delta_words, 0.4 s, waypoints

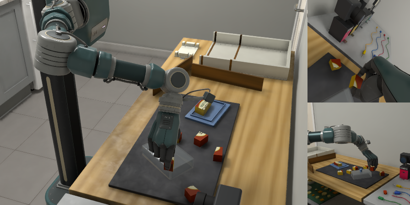R 41 669 783, 0 100 0, -26 0 -97, 14, tips 15 26 124, 15 66 126, 6 44 69, -10 40 61, -20 40 55. Base. Camera 758, 0 52 85, 100 0 0

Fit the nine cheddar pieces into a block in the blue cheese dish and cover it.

R right 65 up 8 away 98 cw 26 close 14t501513497i502488497m500500497r500500497l500500498 B500500500
